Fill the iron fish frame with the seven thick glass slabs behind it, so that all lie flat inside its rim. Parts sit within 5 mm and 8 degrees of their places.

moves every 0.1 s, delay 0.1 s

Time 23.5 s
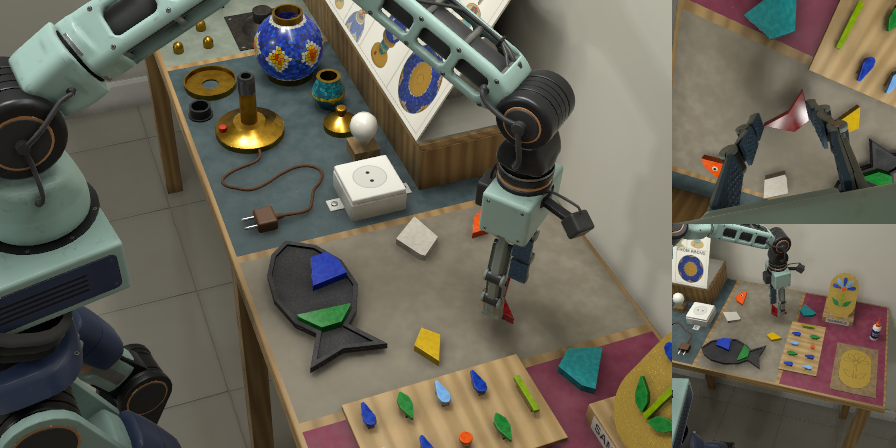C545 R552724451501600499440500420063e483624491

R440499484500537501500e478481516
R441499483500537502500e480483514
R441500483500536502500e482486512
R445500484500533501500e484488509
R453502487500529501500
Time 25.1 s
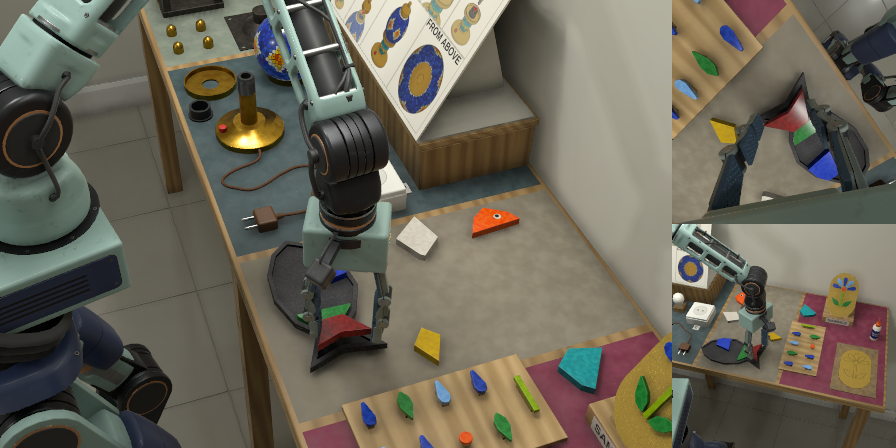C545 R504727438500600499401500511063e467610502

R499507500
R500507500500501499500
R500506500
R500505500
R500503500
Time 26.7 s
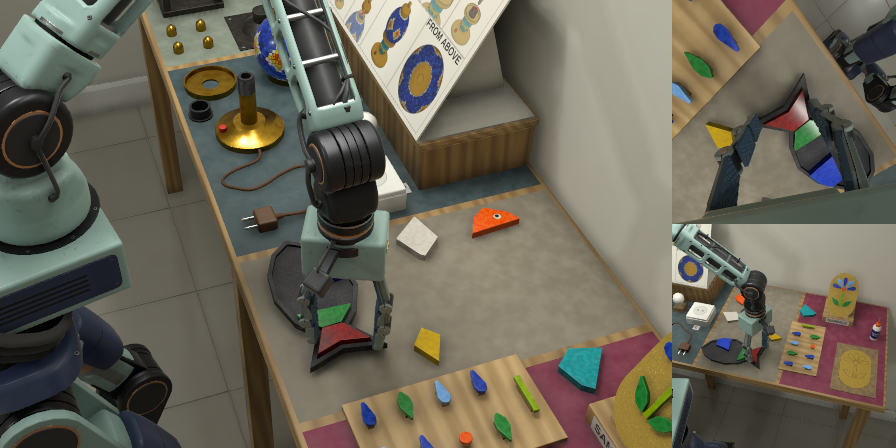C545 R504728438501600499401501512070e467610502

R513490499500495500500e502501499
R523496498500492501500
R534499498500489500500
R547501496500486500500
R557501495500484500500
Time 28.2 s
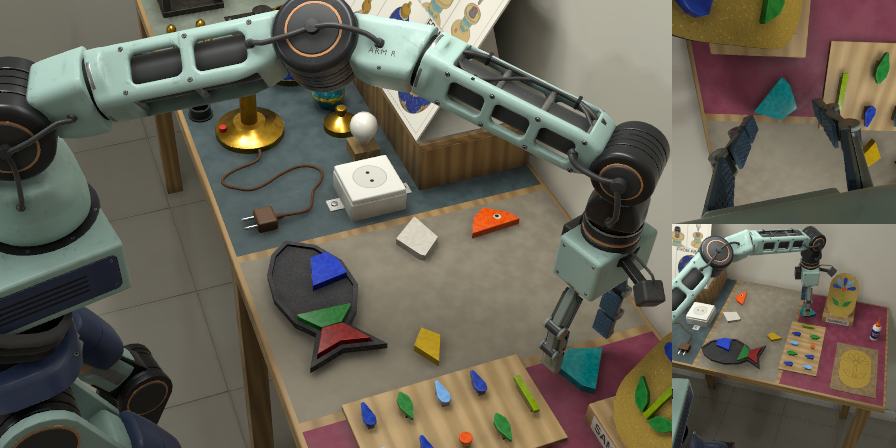C545 R576727431499600498421498439080e496645467

R508503500
R504501499501499499500
hold
hold
hold
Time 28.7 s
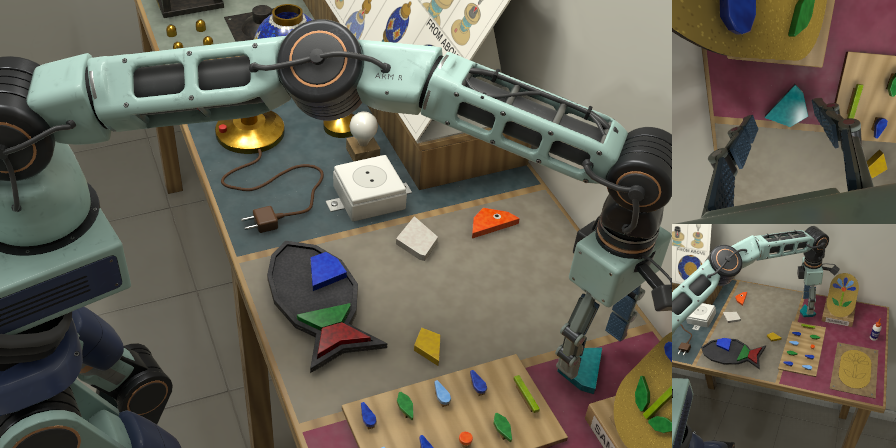C545 R579728431500600499423499436080e497650461

hold
R499505501
R499510501
R499512500
R500510500
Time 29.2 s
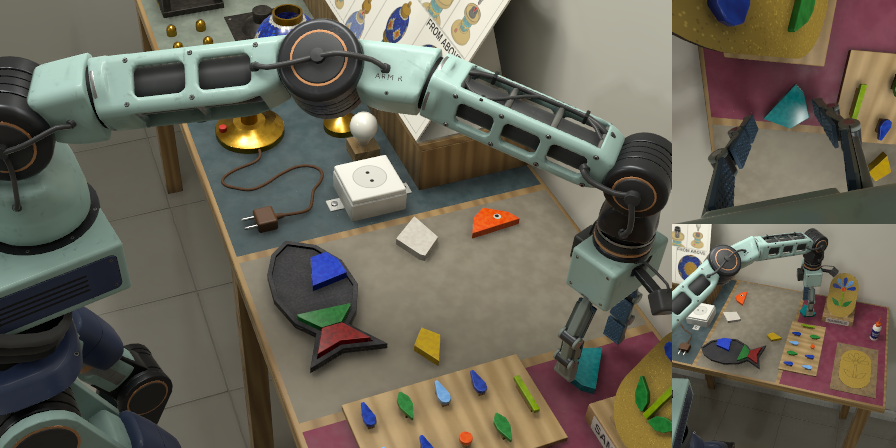C545 R579731431500600499423499436080e497650462

R500507500
R500505500
hold
hold
hold
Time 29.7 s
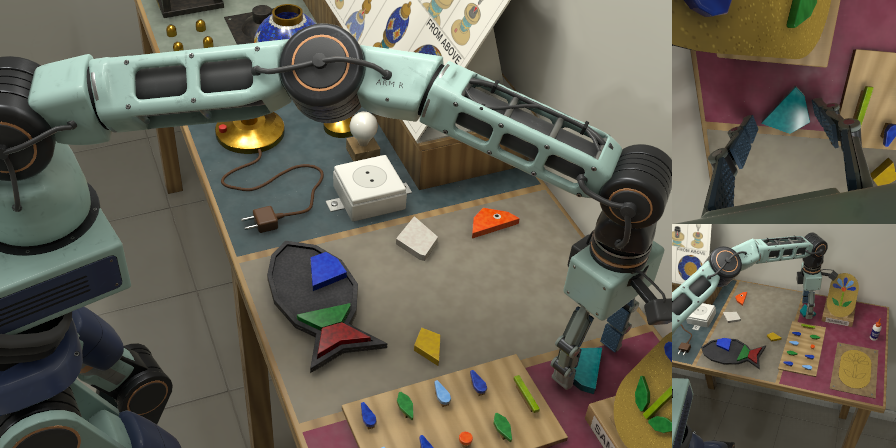C545 R579734431500600499423499436080e497652462

R501500500500500500460
R500500500500500500460
R500500500500500500460
R500500500500500500460
R500500500500500500490
R500500500500500500490
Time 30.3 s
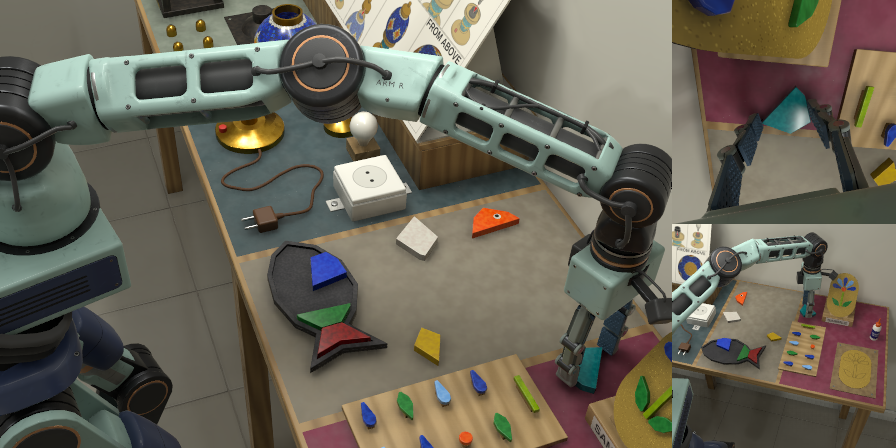C545 R579734431500600499423499436065e498652462

R500500500499500500490
hold
R500500500500500500500
hold
hold
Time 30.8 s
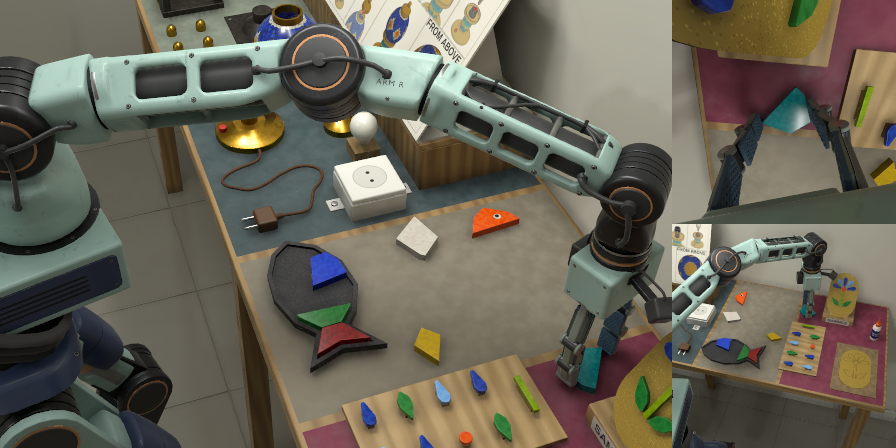C545 R579734431500600499423499436065e497652462

hold
hold
R500492500
R499483500500499500500
R496478501500497500500
R492479503500493500500
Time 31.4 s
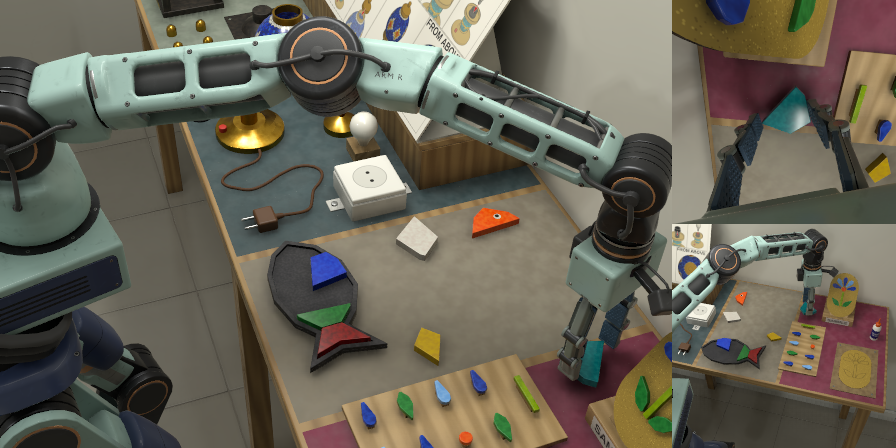C545 R578728431500600499424499435065e497648463

R484486506500487501500e494480522
R476494508499482501500
R468500511499476500500
R460500513499472501500
R456499515500467501500
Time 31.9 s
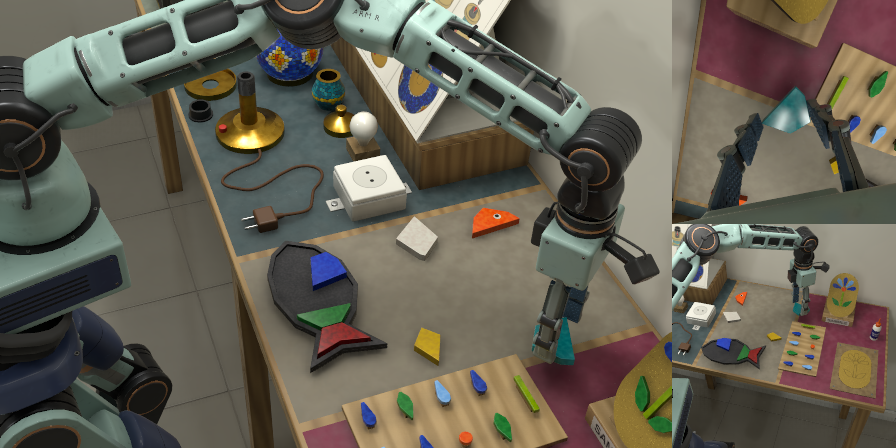C545 R567724435501600499449500414065e493636475

R455500515500463502500
R455500515499461502500e476466517
R456499515499460501500e475467513
R456499515500458501500e473467507
R456499514500457502500
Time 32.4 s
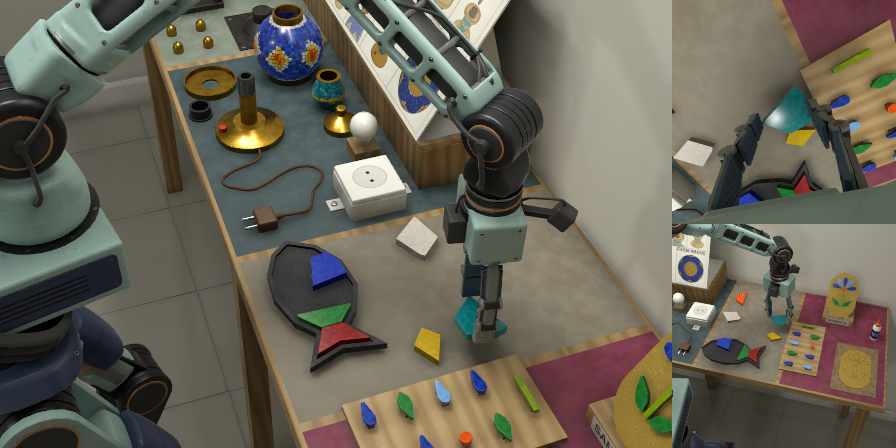C545 R543724444501600499517499402065e479615487

R456499514500457501500
R457498515500459501500
R456499515500460501500
R457499514500463501500e472475493
R457499514500466501500
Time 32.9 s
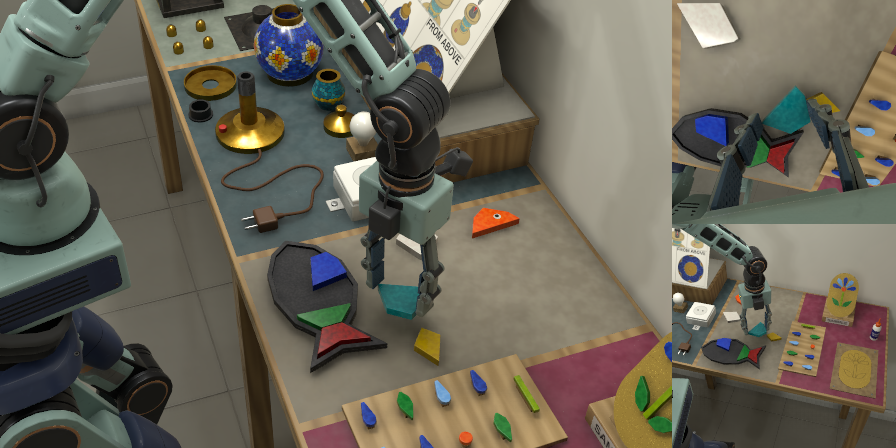C545 R519724452501600500582499443065e463597484

R458499514500469501500
R464501511500473501500
R472504509500479501500
R482505506500486501500
R489504504500491501500
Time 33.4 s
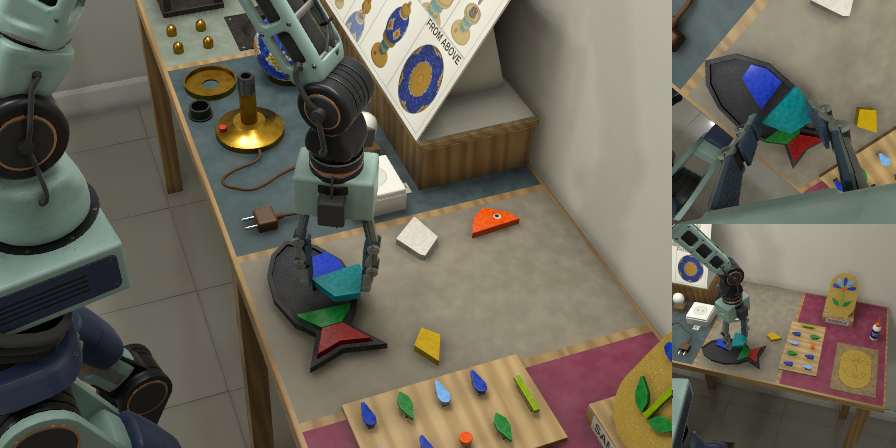C545 R500726458500600500599500489065e450587480

R495502501
R498501500500499500500
hold
hold
R499503500
R499506500
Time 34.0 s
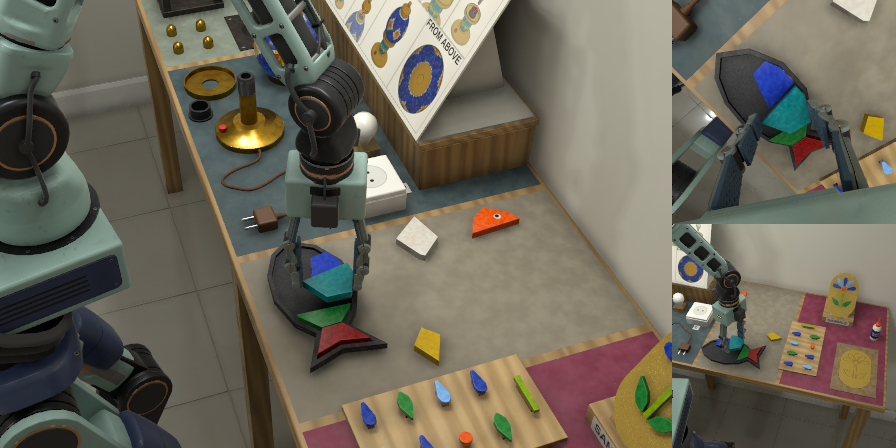C545 R498726459500600499600500495065e449587479

R499507500
R500507499
R500507499
R500506500
R500504500
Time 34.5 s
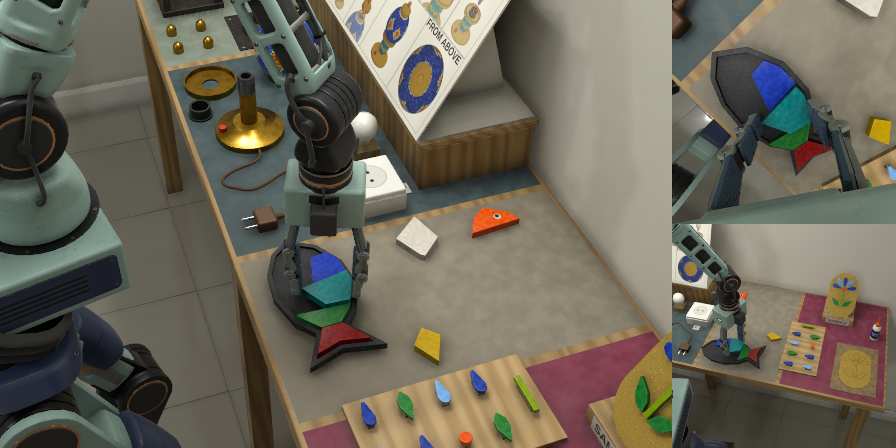C545 R498730459500600500600500495065e452588479

R501503500
hold
hold
R500500500500499499510
R500500500500499499507
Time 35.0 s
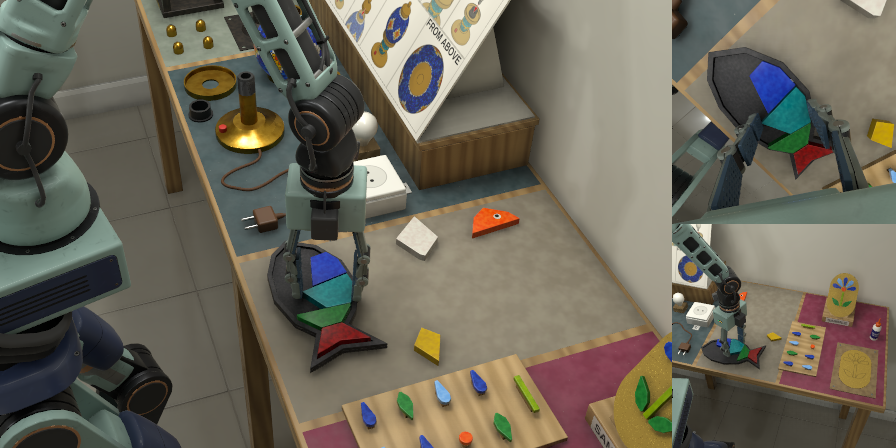C545 R498732459500600500600500495065e453589479

hold
R500500501
hold
hold
hold
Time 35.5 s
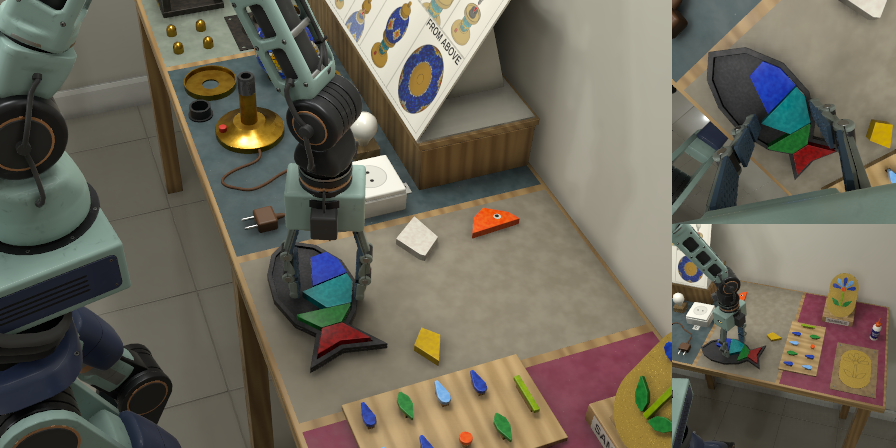C545 R498732459500600499600500496072e453589479

R500492500
R501485501500501500483
R506484504500504500500e491496506
R514489509500507501500e498501511
R525494516500513501500e507509517
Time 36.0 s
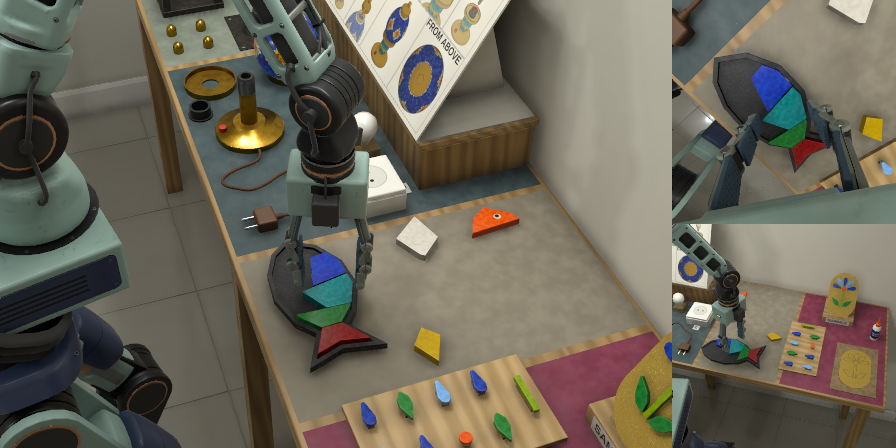C545 R500726460500600500600499491061e449587480

R534499523500519500500e514515523
R543501529500524500500e519521528
R549501533500527500500e521526531
R554501537500530500500e522531532
R555501537500531499500e523534529
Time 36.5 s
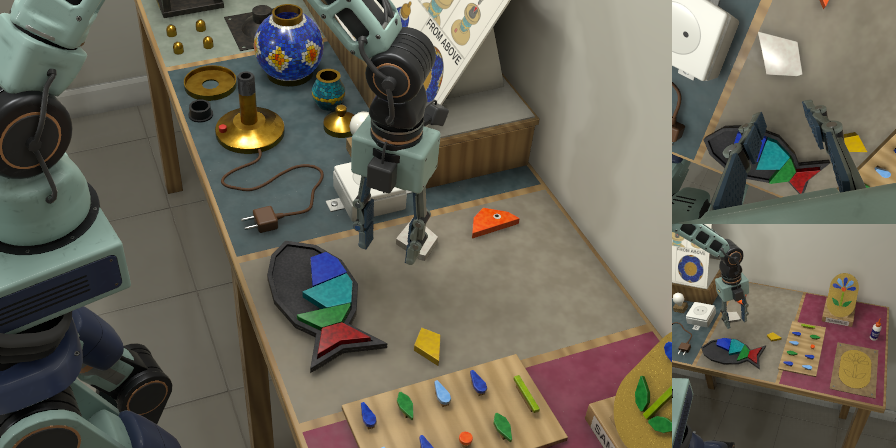C545 R522725474499600499588500452055e457597493

R554501537500530499500e523537526
R552501535500529499500e523538521
R546504531501525499500e522536514
R540506525501522498500
R528506517501516498500
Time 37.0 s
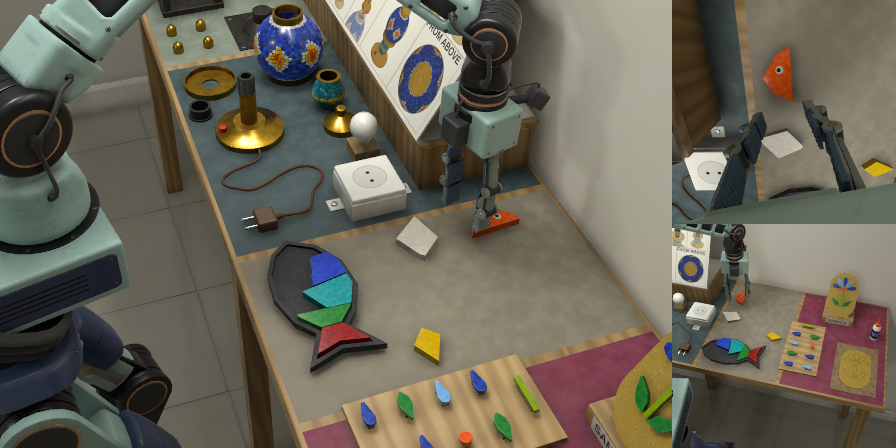C545 R549726493499600498552499415055e470617506

R518505511501510499500
R509502505
R504501501500502499500
hold
hold
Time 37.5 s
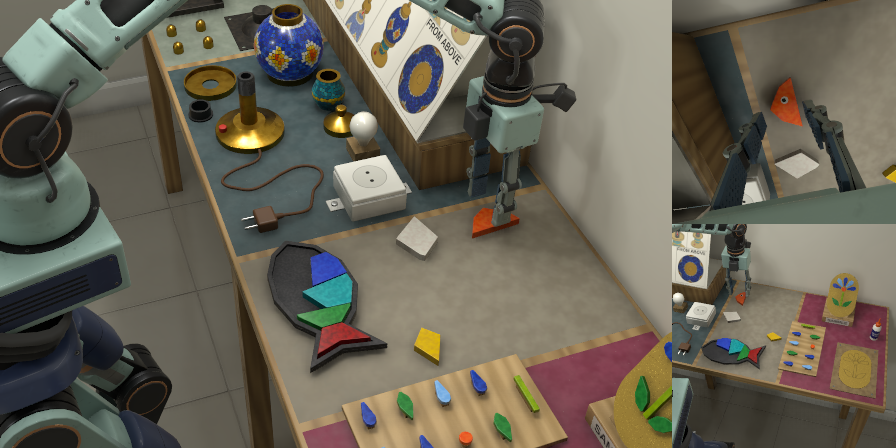C545 R556728497500600498540499408055e475625507

R501504500
R501509500
R500511500501500500500
R500510500
R500507500
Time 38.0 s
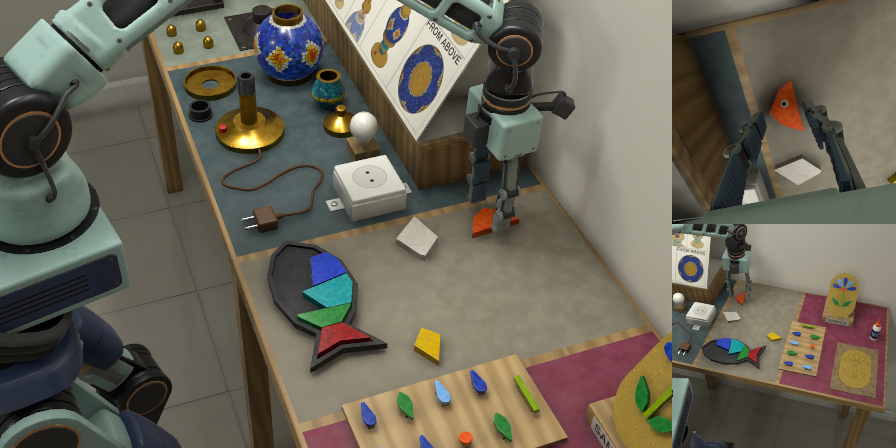C545 R556731497500600499540499408055e476626507

R500505500
hold
hold
R500500500500500500460
R500500500500500500460
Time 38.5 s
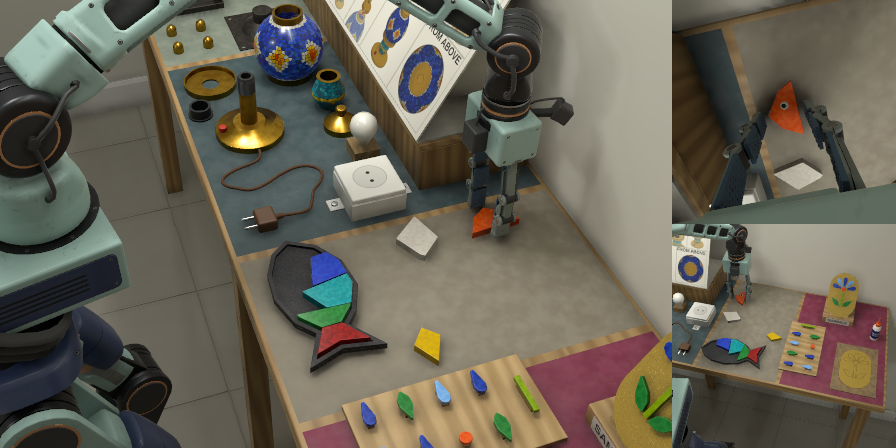C545 R556733497500600499540499408055e477627507

R500500500500500500460
R500499500500500500460
R500499500500500500490
R500500500500500500490
R500500500500500500490
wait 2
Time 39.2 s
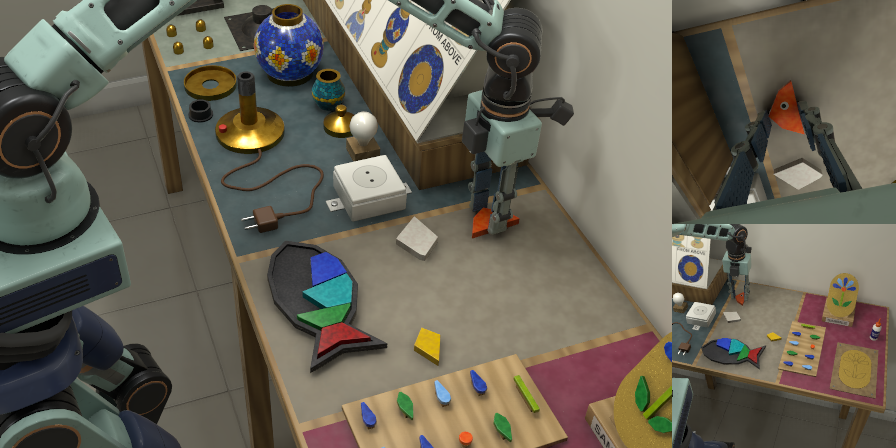C545 R556733497500600499540499408041e477627506

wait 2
R500492500
R499484500
R495479499
R489480497500499500500e487485503
R479486494
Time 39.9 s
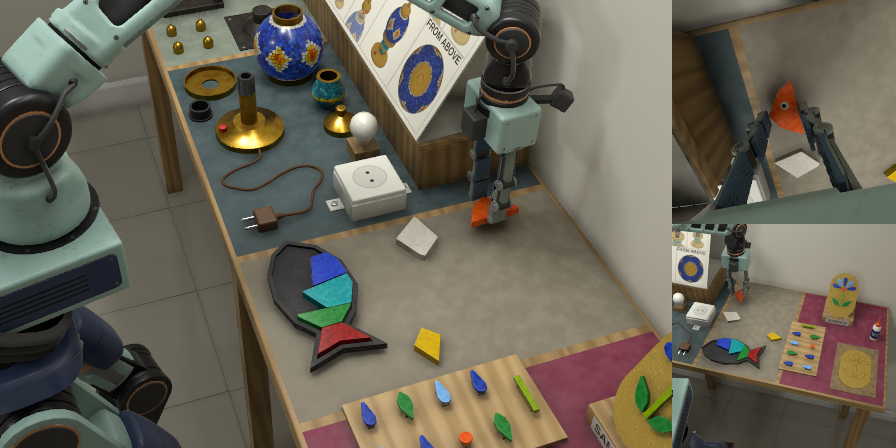C545 R555726497500600499540499408041e475624506

R467495491
R456499487499499500500
R447500484
R442499483499499501500e468468498
R441499482e468470495
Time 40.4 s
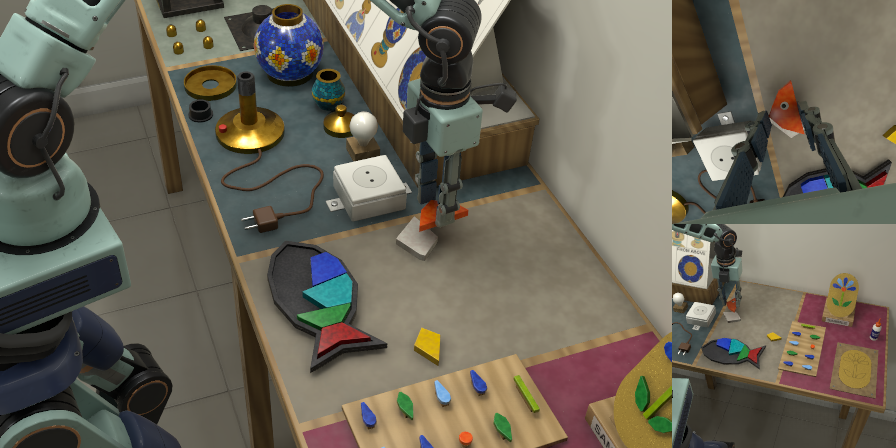C545 R532724490501600500541499409041e462609507

R442499482500498502500e469472491
R442499482
R442499482499499501500
R445500484499499501500
R452502486
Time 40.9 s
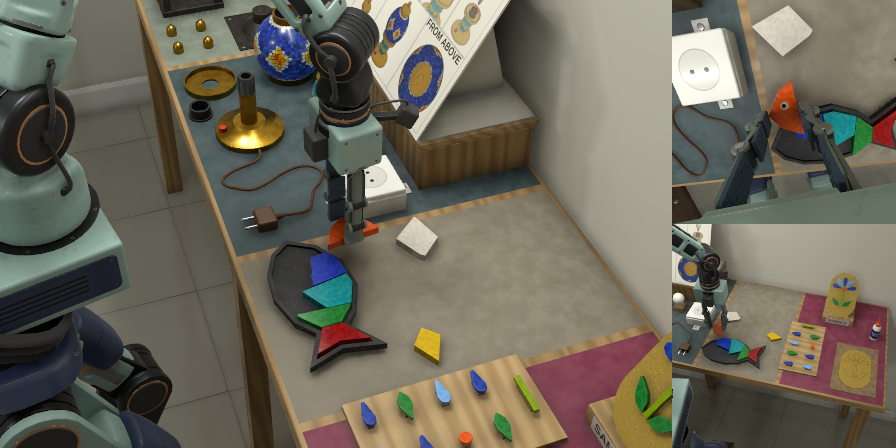C545 R501724481501600500544500410041e444593501

R462503488499499501500e484488489
R475504492e491494495
R486504496e497498498
R494503498500500501500e500500499
R498501499e501501500
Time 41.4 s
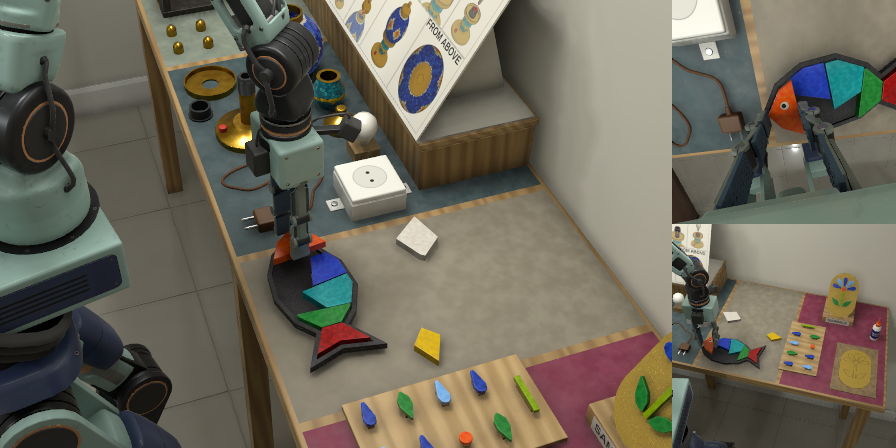C545 R485726477500600500545500411041e436586495

hold
hold
hold
R500503500500499500500
R501505501
R501507501500499500500
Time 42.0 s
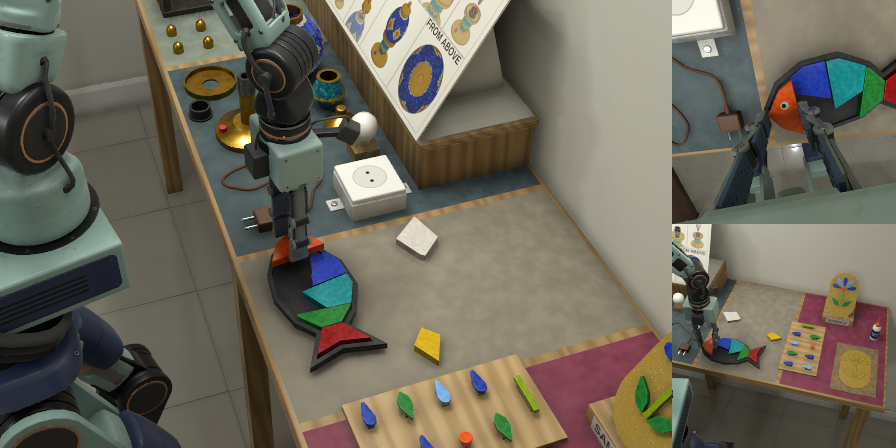C545 R485727477500600500546500411041e436586495

R500507500
R500507499
R500506500
R500504501500502500500
R500503501500503500500
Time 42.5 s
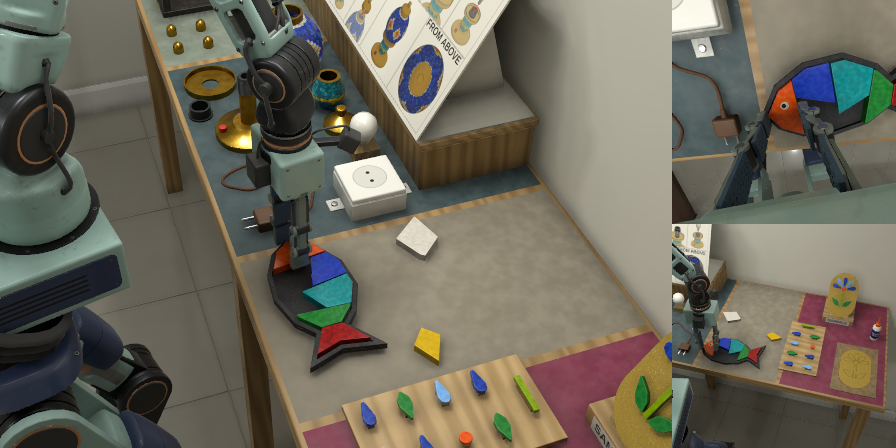C545 R485731477500600500546500411041e440588496

hold
hold
R500501500500500500510
R500501500500500500507
hold
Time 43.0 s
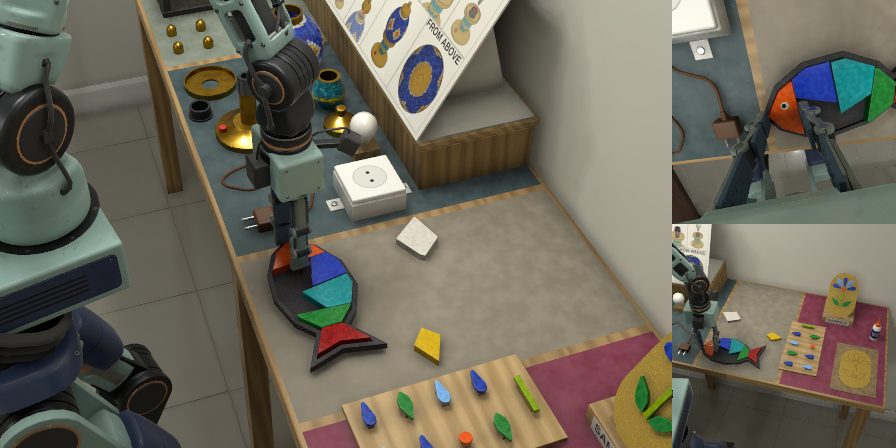C545 R485731478500600500544500410046e440589496

hold
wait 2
R500492500
R501484501500500500516
R509484503500497500500
R520489505500493500500
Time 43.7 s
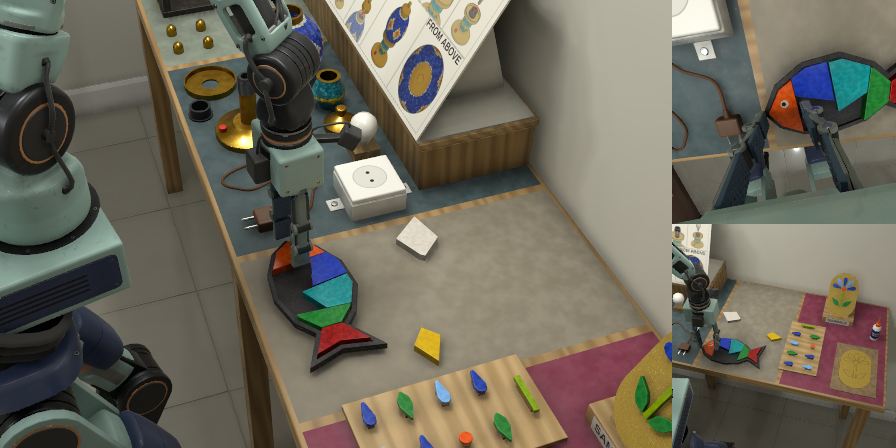C545 R486728478500600500544500410050e437587495

R535495509500488500500
R547499512500483500500e525517513
R556501514500480500500e531522514
R559501515500479499500e533523510
R557503514500479499500e533523507
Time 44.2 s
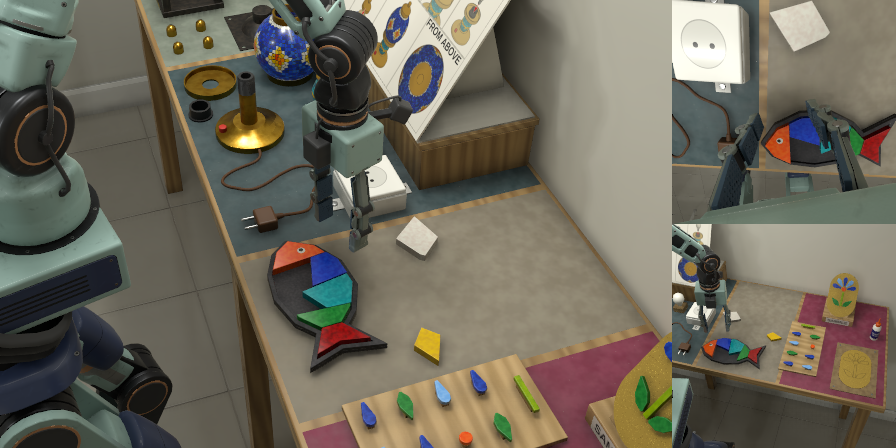C545 R506725482499600499565500424064e446593500

R552506513500481499500e532524504
R539507510500486499500e524519501
R525505507501491499500e515512500
R513502504
R506501501501498499500
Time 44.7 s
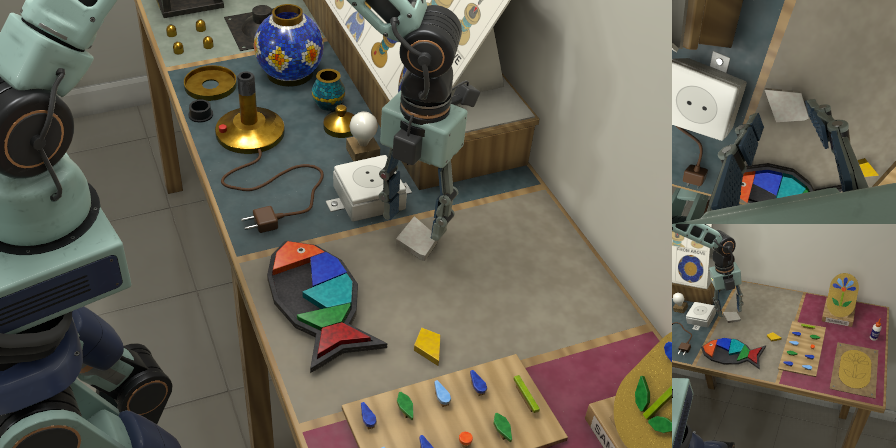C545 R529727488499600499585500447064e461605502

R501500500500499499500
hold
hold
hold
R501505500
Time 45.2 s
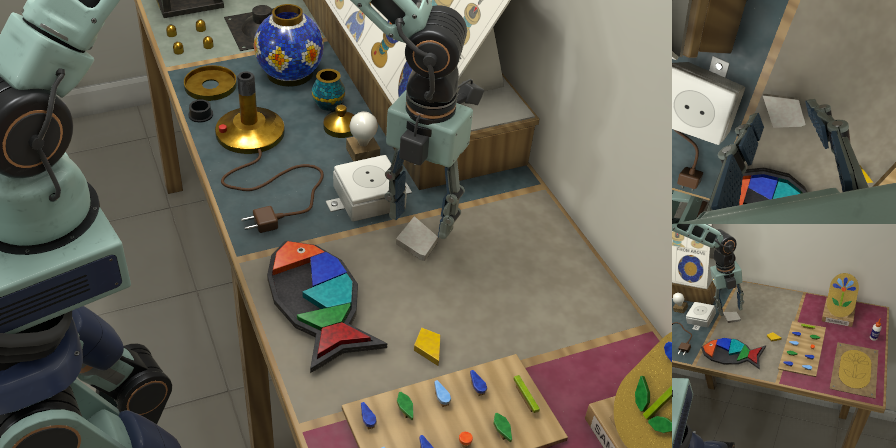C545 R531727488500600499586499448064e462605502

R501510500
R500512500
R500510500
R500507500
R500505500
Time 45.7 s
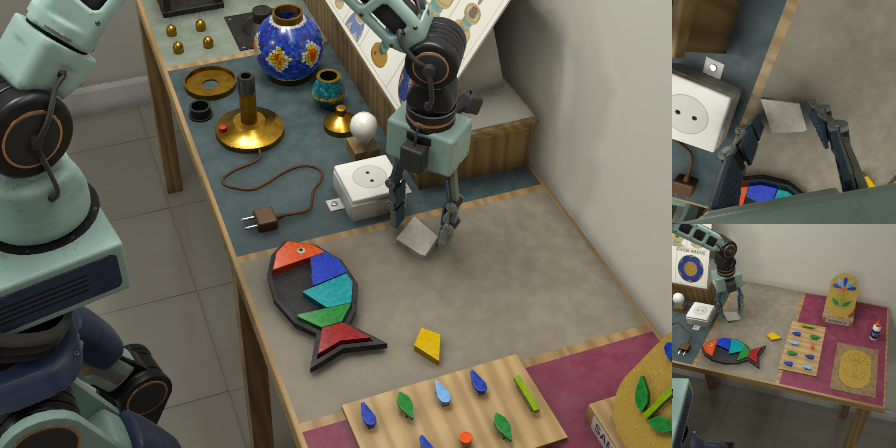C545 R531732488500600499586499448064e464607502

R500502500501501500500
hold
R500500500500500500500
R500500500500500500460
R500500500500500500460
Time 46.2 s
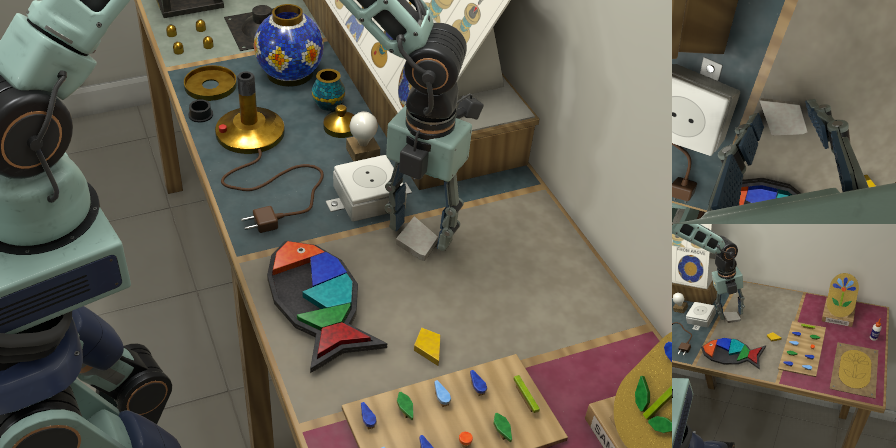C545 R531733488500600500585500448064e465608502

R500500500500500500460
R500500500500500500460
R500500500500500500490
R500500500500500500490
R500500500500500500490
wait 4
R500492500
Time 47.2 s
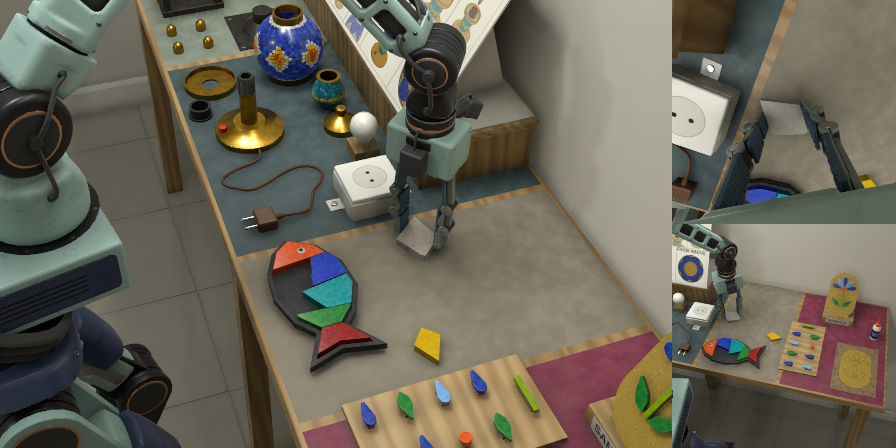C545 R531733488500600500585500448049e465608502

R499484499
R491478495500503500500
R482478490500507500500
R468485483500512500500e476479496
R456495476500516501500
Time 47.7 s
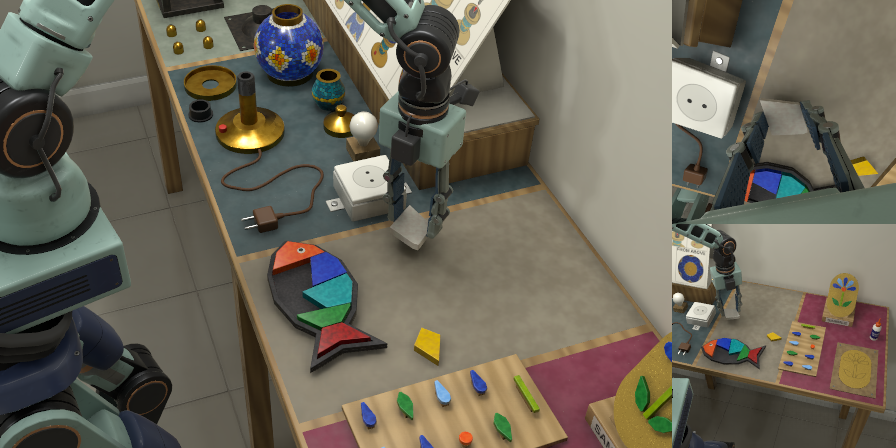C545 R527725486501600500582499443049e459601500

R448499472500520501500
R445499469499521501500
R445502470499520501500e475481487
R451504474500518501500e481486489
R464505481500514501500
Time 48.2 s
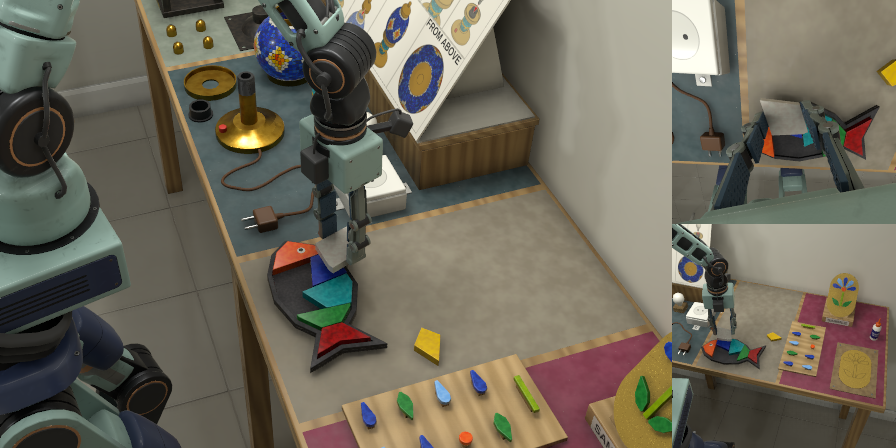C545 R500724472501600500558499418049e444589493

R477504487499509501500
R489503493
R496501497500501501500
R499500499500501501500
hold
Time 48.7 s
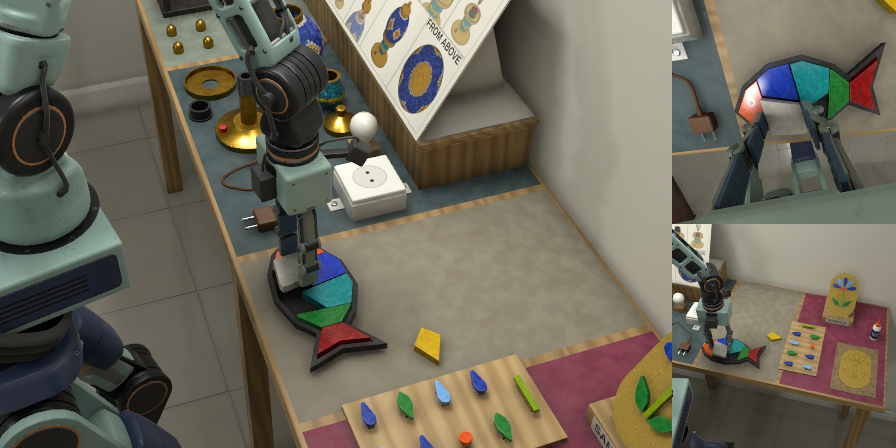C545 R488726466500600500545500411049e441586490

hold
hold
R500503500
R500505499
R500507499
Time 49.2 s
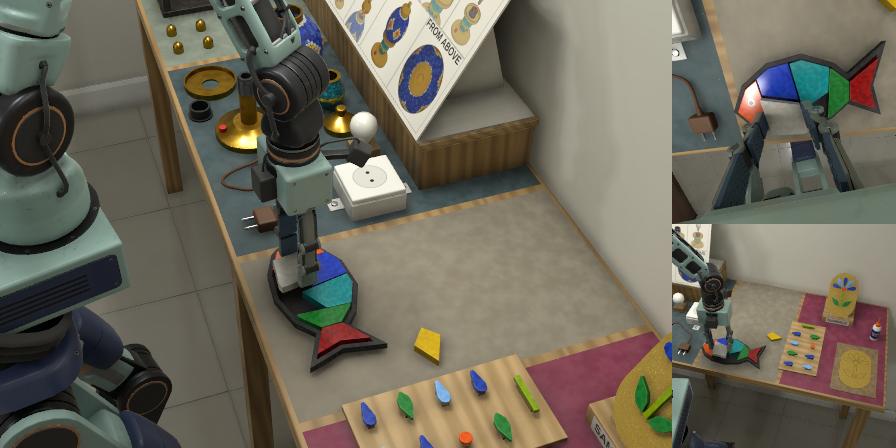C545 R488726466500600500544500410049e441587491

R500507500
R500505500
R500503500
R500502500
R500501500
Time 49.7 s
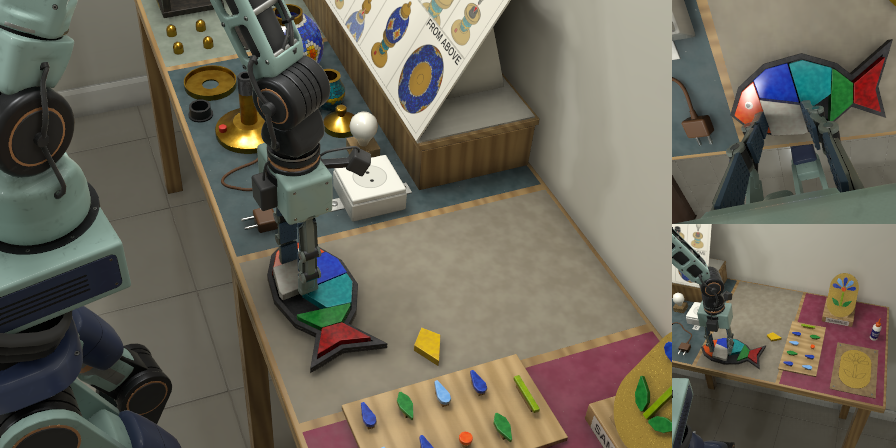C545 R488730465500600500544500410049e445588491

hold
hold
R500500500500500500510
R500500500500500500507
hold
hold
